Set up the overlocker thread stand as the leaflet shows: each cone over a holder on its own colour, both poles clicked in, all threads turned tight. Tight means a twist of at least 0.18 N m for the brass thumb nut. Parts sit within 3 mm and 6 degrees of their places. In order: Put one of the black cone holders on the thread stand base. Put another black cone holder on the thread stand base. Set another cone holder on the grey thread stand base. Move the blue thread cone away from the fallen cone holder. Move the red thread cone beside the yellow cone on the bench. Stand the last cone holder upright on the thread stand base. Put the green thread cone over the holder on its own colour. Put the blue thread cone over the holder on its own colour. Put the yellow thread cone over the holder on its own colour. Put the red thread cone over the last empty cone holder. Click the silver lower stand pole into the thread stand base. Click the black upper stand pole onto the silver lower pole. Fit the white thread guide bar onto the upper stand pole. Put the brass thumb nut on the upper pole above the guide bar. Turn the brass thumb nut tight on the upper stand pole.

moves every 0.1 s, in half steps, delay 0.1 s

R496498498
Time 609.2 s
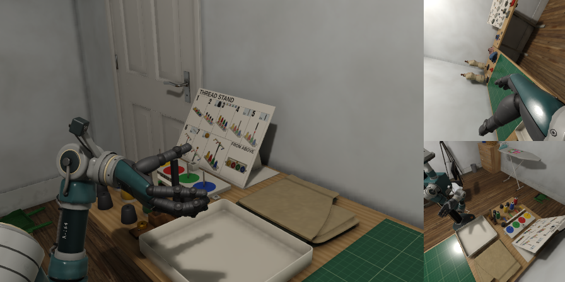C522 R489578396596485522526539412096t515488623i521606624m504606625r487607622l472604602e425649376

hold
Ri501500500r500489501l500498501
R499500498i502500500m501500500r500458494l502476507
Ri502500500m502500500r502437467l506446496
Rm502500500r503450448l507439468
Rl505462455
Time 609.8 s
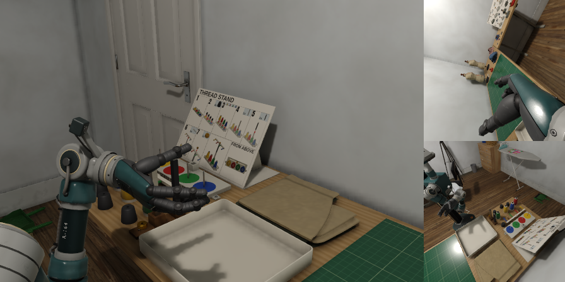C522 R489578396596485522526539412096t515488623i523605624m505606625r488562613l474576609e425649376

Rl501489465
Rl500500486
Rr500501495l501500495
R496494498l501501496
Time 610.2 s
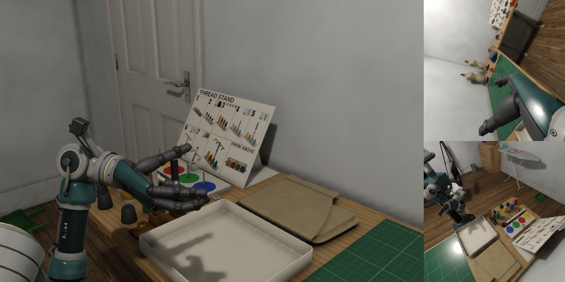C522 R489578396596485522526539412096t515488623i523606624m506606625r490540571l478538563e425649376

R496486498l500501497e500488500
R499476498r500500499l500501499e502478499
R499468498e501468497
R498458497e501460502
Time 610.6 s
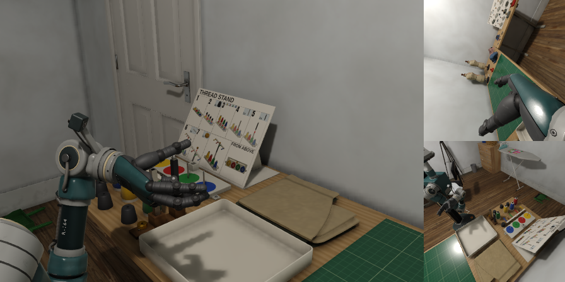C522 R489575396596485522526539412096t515488623i523606624m506606625r490541566l479539560e425647376

R496448498e500452507
R496446498e501452509
R497452499e502456503
R497458499e502458499
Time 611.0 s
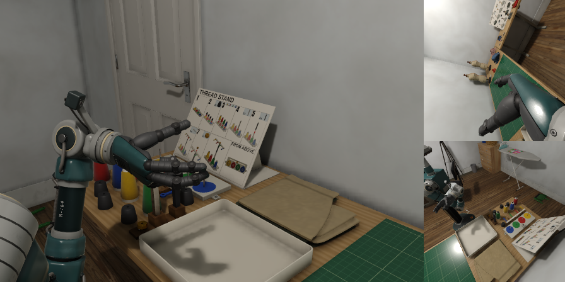C522 R489565396596485522526539412096t515488623i523606624m506606625r490541566l479539560e425637377

R499458498e502458499
R498456497e500458500
R496458498e499458498
R496458498e501458497
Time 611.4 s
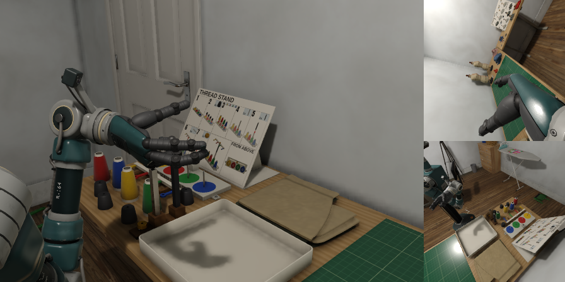C522 R489556396596485522526539412096t515488623i523606624m506606625r490541566l479539560e425628377

R496456498e502458499
R498454497e501456502
R499456498e500458500
R497458499e500458500
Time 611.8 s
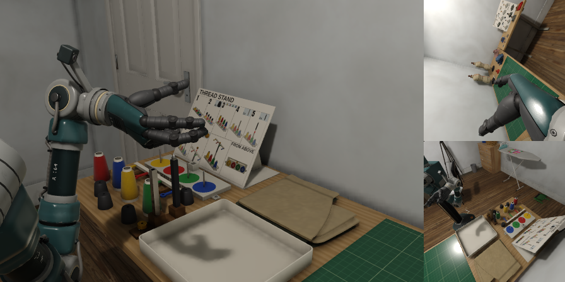C522 R489546396596485522526539412096t515488623i523606624m506606625r490541566l479539560e425619377

R496458498e502460499
R496458498e502458499
R498458497e501458497
R499456498e500458500
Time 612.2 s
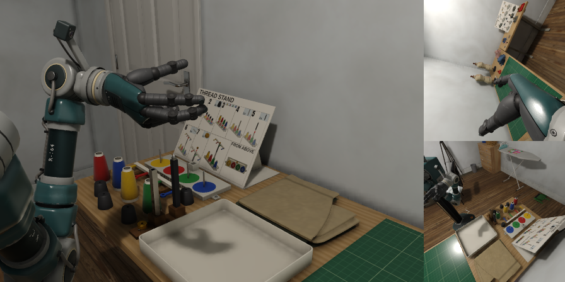C522 R489538396596485522526539412096t515488623i523606624m506606625r490541566l479539560e425610377

R496458498e500458500
R496462498e500462496
R496470498e500466488
R498480497e501478490
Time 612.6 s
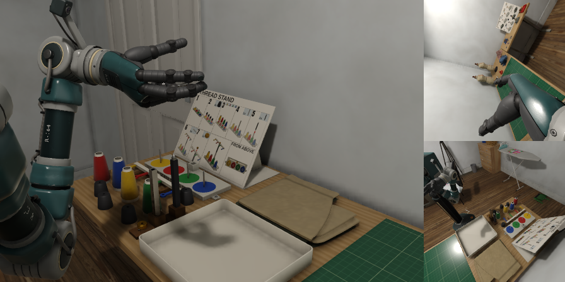C522 R489529396596485522526539412096t515488623i523606624m506606625r490541566l479539560e425601377

hold
hold
R497498499
hold
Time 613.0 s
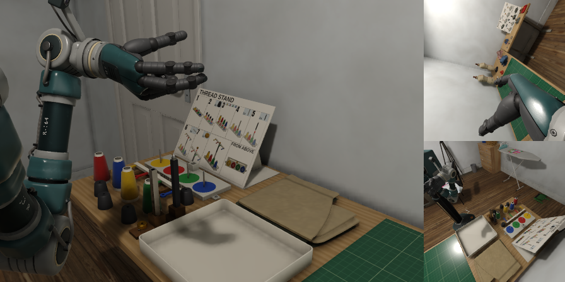C522 R489527395596485522526539412096t515488623i523606624m506606625r490541566l479539560e425598375

hold
hold
B503503499
B507507497
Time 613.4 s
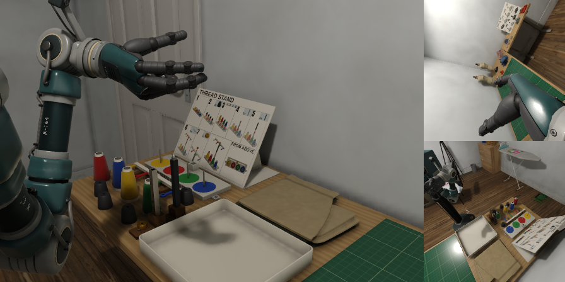C522 R489527396596485522526539412096t515488623i523606624m506606625r490541566l479539560e425598375

B512512495
B516517494
B521522492
B525526490
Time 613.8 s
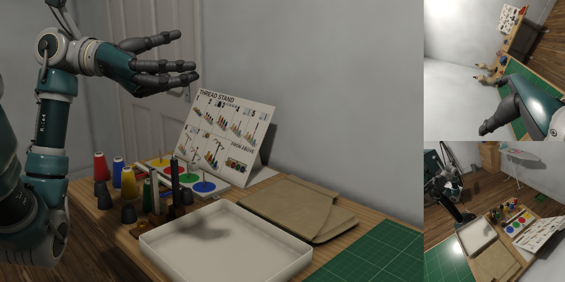C522 R485527400597485521525539411096t515488623i523606624m506606625r490541566l479539560e421598380

B529530489
B533533488
B537537486
B540540484
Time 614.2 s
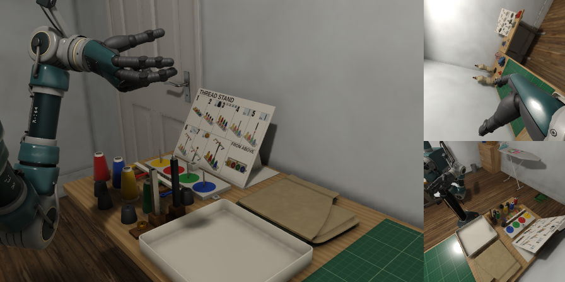C522 R476527411597485517522539410096t515488623i523606624m506606625r490541566l479539560e412598392

B543543483
B545545482
B548548482
B549550481
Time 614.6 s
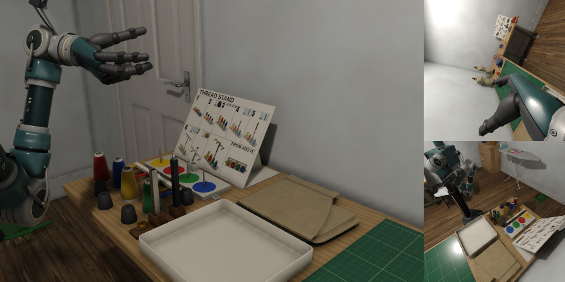C522 R464527427598485512517539409096t515488623i523606624m506606625r490541566l479539560e400598411

B551551480
B552552480
B553552480
B553553480
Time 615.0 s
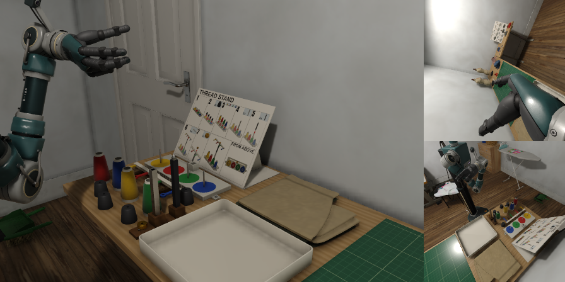C522 R451527447599485506512539409096t515488623i523606624m506606625r490541566l479539560e386598434

B552552479
B552552479
R496498498 B551551480
B549550481
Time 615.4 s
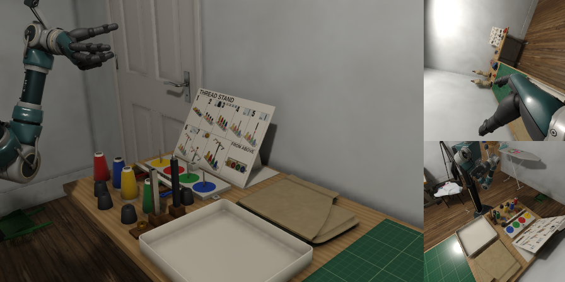C522 R439527468599485500506539408096t515488623i523606624m506606625r490541566l479539560e373598459

B547547482
B545545483
B542542484
B539539485
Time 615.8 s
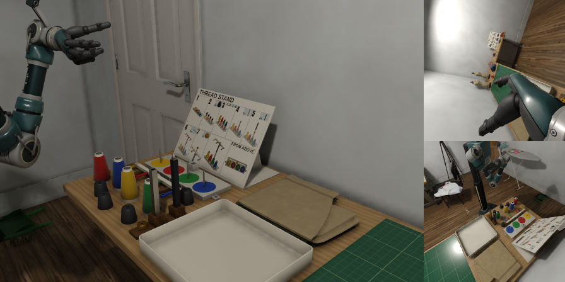C522 R429527487599485495501539408096t515488623i523606624m506606625r490541566l479539560e363598483

B536536486
B532533487
B528529489
B524525491
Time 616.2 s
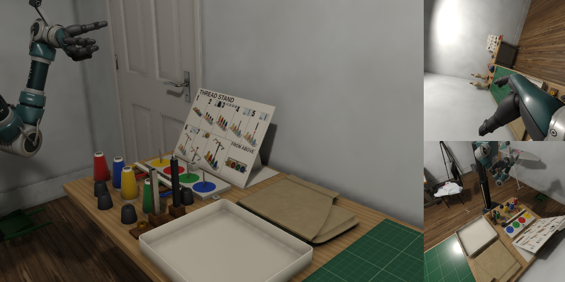C522 R423527502598485491498539408096t515488623i523606624m506606625r490541566l479539560e356598501

B520520492
B515516493
B511511495
B506506498
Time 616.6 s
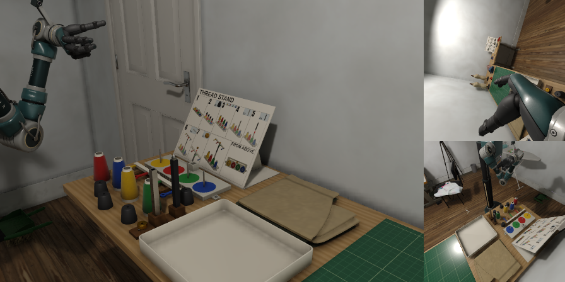C522 R419527510598485489495539408096t515488623i523606624m506606625r490541566l479539560e352598511

hold
hold
hold
hold
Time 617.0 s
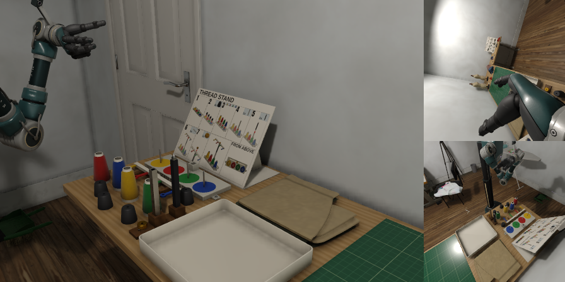C522 R419527510598485489495539408096t515488623i523606624m506606625r490541566l479539560e352598513

hold
hold
hold
hold
R497500499
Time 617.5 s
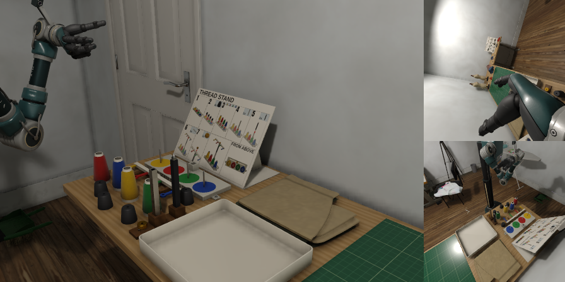C522 R419527511598485489495539408096t515488623i523606624m506606625r490541566l479539560e352598513

R501502502497498499500
R510508508495492499500e512510481
R518516515492484498500e521520464
R526524524487476498500e527526447
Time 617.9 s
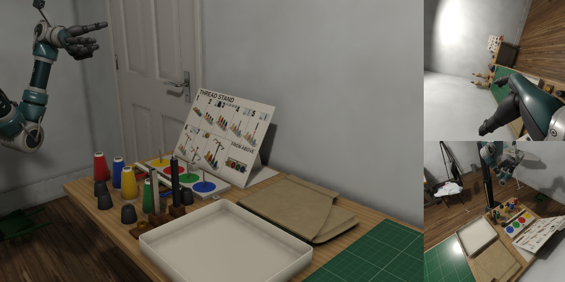C522 R421528512598484493499536407096t515488623i523606624m506606625r490541566l479539560e353599511

R531534533482470501500e534530431
R534544542476464503500e538530415
R534558550473456505500e542528398
R530570554470452508500e544524386
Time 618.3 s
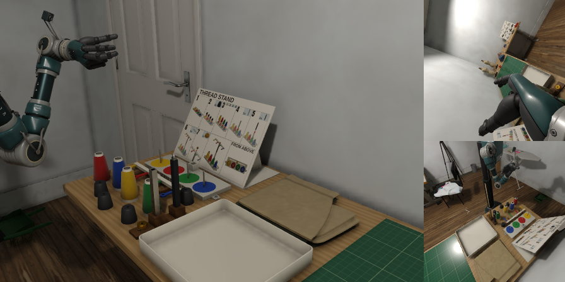C522 R428536521597486519521522405096t515488623i523606624m506606625r490541566l479539560e359605498

R522584557465448511500e547514379
R511598554461446516500e547504372
R499612549459446522500e549492371
R485622541457448525500e548480374
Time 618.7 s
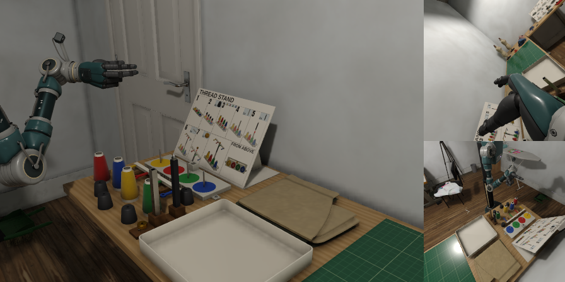C522 R432557534584504555555502416096t515488623i523606624m506606625r490541566l479539560e369608472

R472628528456450528500e546470382
R463628512460454531500e544462393
R458620499463460531500e540458407
R459606489466468529500e534456424
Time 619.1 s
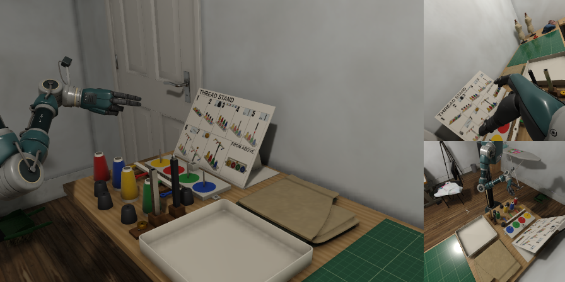C522 R425585540556539573581495441096t515488623i523606624m506606625r490541566l479539560e379603448

R460590484469474526500e529460439
R464570482476480521500e524466453
R472548484483486515500e518474468
R482526490491492508500e512484481
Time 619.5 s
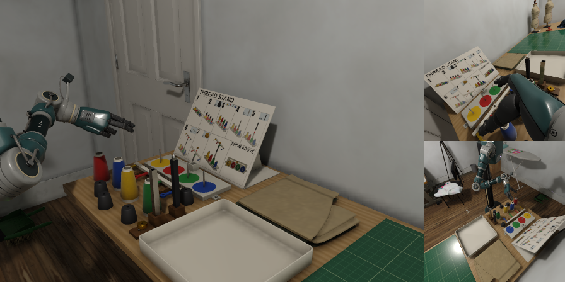C522 R416604536535561571590499457096t515488623i523606624m506606625r490541566l479539560e385595435

R494510497
hold
hold
R497498499
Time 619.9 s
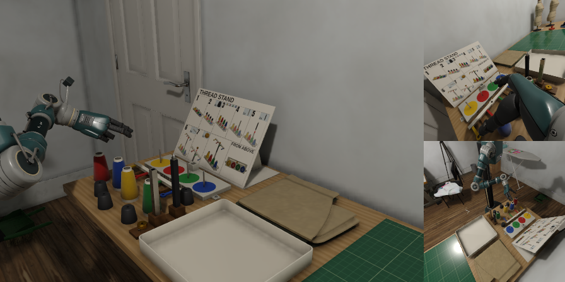C522 R415606535532564570591500459096t515488623i523606624m506606625r490541566l479539560e387593433

hold
hold
R497498499
R495498499
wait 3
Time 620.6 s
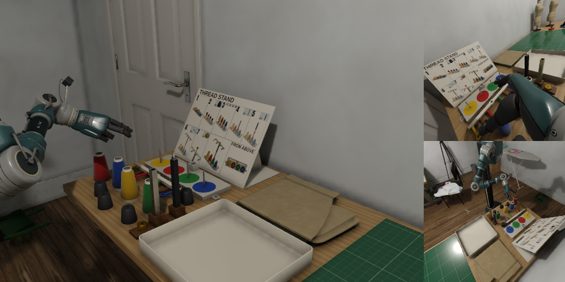C522 R415606535532564570591500459096t515488623i523606624m506606625r490541566l479539560e386593432

R493508488t500503501i500494501m500497500
R486520473500502500500t500509501i500488501m500491500
R480534454500508500500t500512501i500486501m500488500
R471546438500518500500t500511500i501488500m500488500e456494454
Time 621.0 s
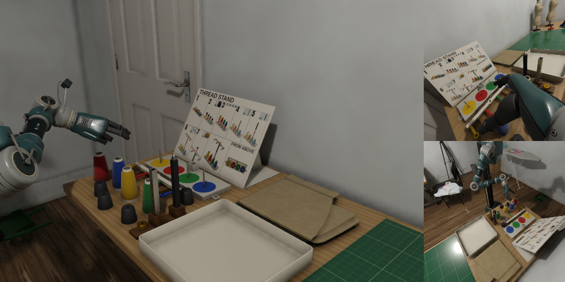C522 R414608532532564570591500458094t515491624i523599625m506603625r490541566l479539560e385592429

R466556427502526499500t500511500i501489500m500488500e443498455
R463560422503530498500t500513500i500491500m500488500e435500457
R462564420502532499500t500507500i500496500m500494500e431500462
R465564421502530499500t500505500i500497500m500495500e427500467
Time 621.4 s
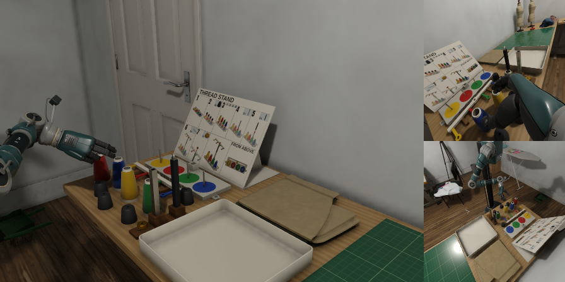C522 R408619517544563564583500444063t515507624i524584626m506587625r490541566l479539560e373592420

R469562428502528499500t500505500i500497500e409502472
R475558438502526499500t501521498i499489499m500490498r500500498l500500498e415504483
R483546459500520500500t500502500i500498500m500498500r500499500l500500499e445502493
R493534476500512500500t500496500i500503500m500501500l500500501e463504501
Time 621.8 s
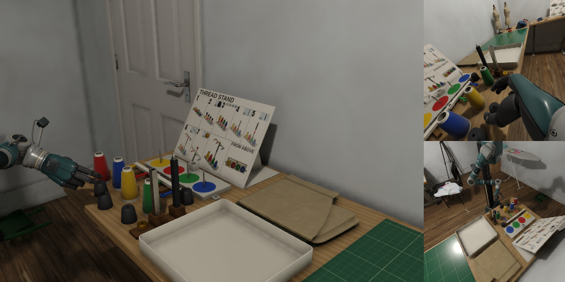C522 R402632501557562554569500428047t515517624i524578625m506580625r490540566l479539559e356592414

R499518491r500500501l500500501e478502502
hold
hold
Rt500499500
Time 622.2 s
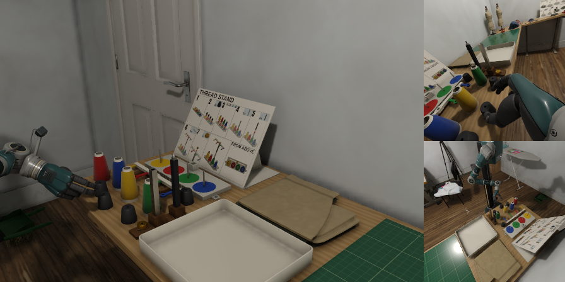C522 R402636497560562551565500424053t515513624i524581625m506581625r490540566l479539560e351592414

hold
hold
R499500503
R500500504
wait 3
R504512507
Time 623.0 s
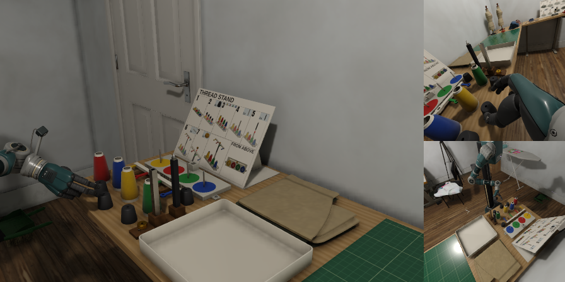C522 R402636498560562551565500424053t515513624i524581625m506581625r490540566l479539560e351593414

R512526512
R519540517e482520525
R521548520e476524530
R518546519e492520530
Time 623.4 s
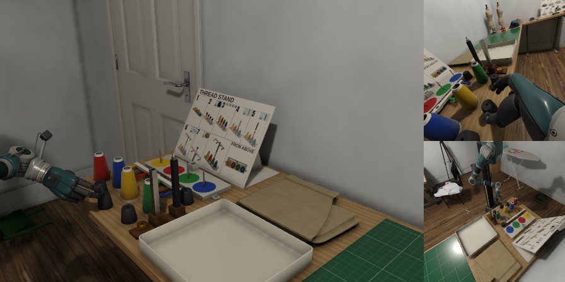C522 R405641500560561551565500424053t515513624i524581625m506581625r490540566l479539560e350595417

R516536516t500503500i500497500m500498500
R513526511t500505500i500495500m500495500
R507518508t500505500i500495500
R502508503t500504500i500495500m500495500
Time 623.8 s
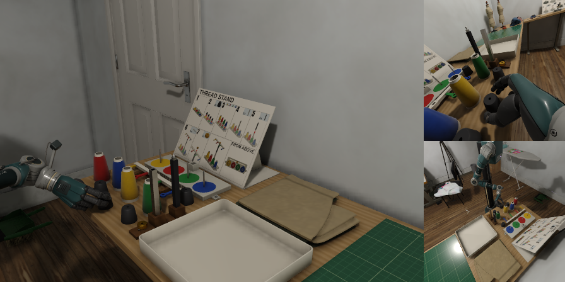C522 R408649503560561551565500424048t515515624i524578625m506579625r490540566l479539560e349599422

R499502503t500504500i500495500m500496500
Rt500504500i500495500m500496500
Rt500504500i500495500m500496500
Rt500499500i500495500m500501500
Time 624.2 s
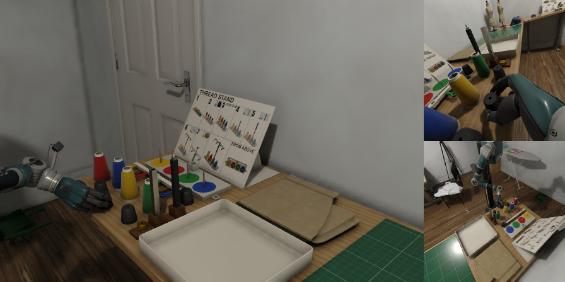C522 R409651504560561551565500424039t515519624i524572625m506574625r490540566l479539560e349599423

Rt500504499i500498499m500499499
R498498501t501514497i499495498m500495498r500500497l500500498
R498484501t501522495i499492498m500491498l501500497
R498466501t502522495i499490498m500490498r500500497
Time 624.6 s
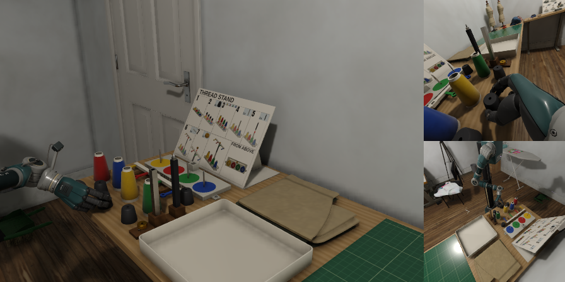C522 R409650504560561551565500424036t515520624i524570625m506573625r490540566l479539559e349599423

R501442502i499489498r500500497l501501497e506492487
R503420505497500499500m500489496r500500497e512490486
R509404511r500500497l500500498e517494493
R516400519498498501500m499489497r500500497l500500498e519502505
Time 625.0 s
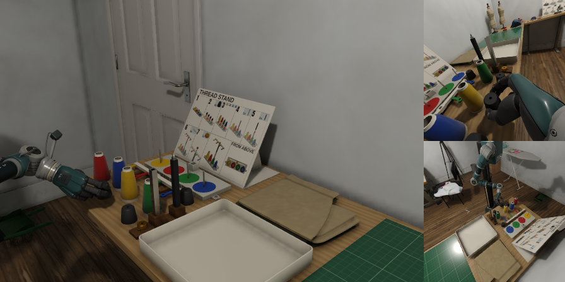C522 R409639504560562551565500424035t515522624i524570625m506572625r490540561l479540555e350598421

R526402531e529514522
R536412541r500501497l500501498e539522542
R549430555500498500500e548528565
R559448568e553530578
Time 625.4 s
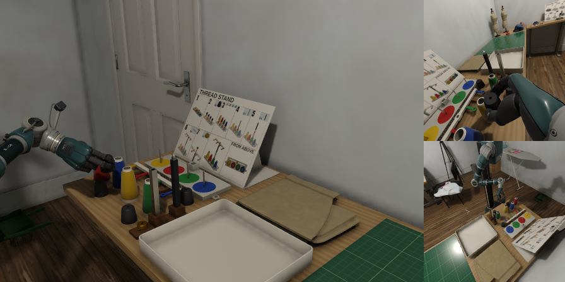C522 R414619510558563551566500425034t515522624i524570625m506572625r491540558l479540553e356600425

R564472576498498501500m500490497r499501499l500501499e555526586
R565492578e553518585
R566508577e548512581
R566518577500498500500r500502499l500500499e543506577
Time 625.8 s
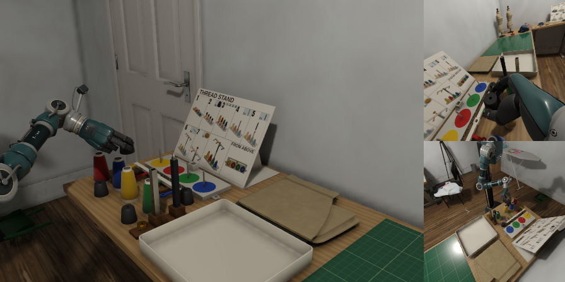C522 R428613526557564552567500426034t516522624i524570625m506572625r490541557l478541552e367606443

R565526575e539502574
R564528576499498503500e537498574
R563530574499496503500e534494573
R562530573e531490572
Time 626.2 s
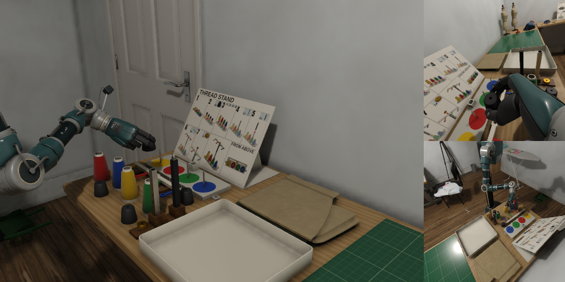C522 R442618542556565552568500427034t516522624i524570625m506572625r490543556l478542551e375606460

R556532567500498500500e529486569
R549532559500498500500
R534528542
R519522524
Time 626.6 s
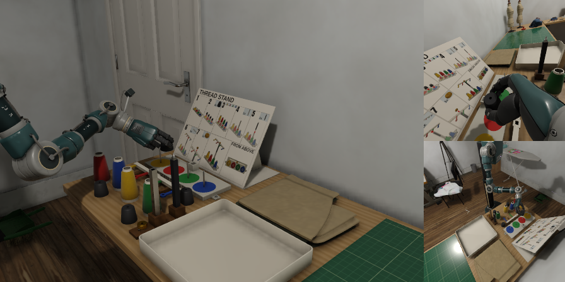C522 R455625557555565552569500428034t516522624i524570625m506572625r490543556l478542551e381604475

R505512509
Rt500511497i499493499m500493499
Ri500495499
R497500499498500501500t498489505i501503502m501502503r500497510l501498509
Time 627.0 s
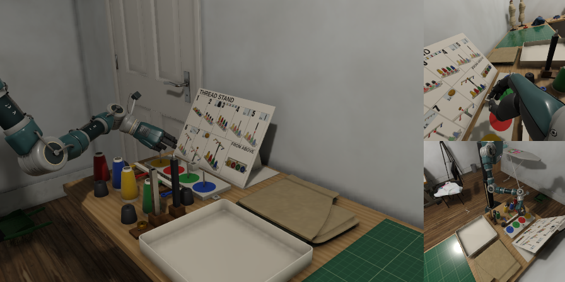C522 R458628561555565553569500428003t517542619i522559623m506561622r490543556l478542551e382603479

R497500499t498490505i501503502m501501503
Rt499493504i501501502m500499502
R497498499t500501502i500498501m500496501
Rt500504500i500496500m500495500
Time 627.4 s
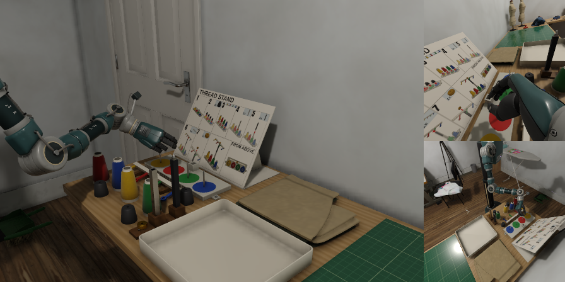C522 R458628561554566552569500428011t515534624i523560625m506561625r490540565l479539559e382603479

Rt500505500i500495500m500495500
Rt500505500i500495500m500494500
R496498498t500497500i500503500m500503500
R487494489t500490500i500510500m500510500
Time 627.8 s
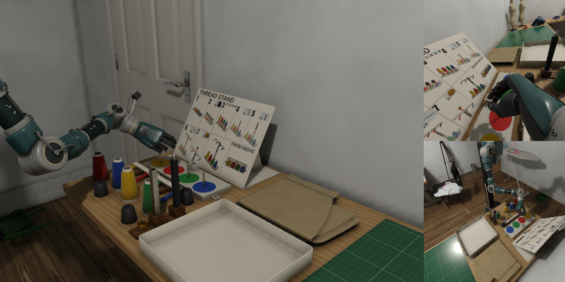C522 R458628561554566552569500428000t515539624i524555626m506554626r490540566l479539560e382603479

R475490478t500484500i500516500m500516500
R458484460t500482500i500518500m500518500
R441478444502502499500t500482500i500517500m500517500
R430478432e469514428
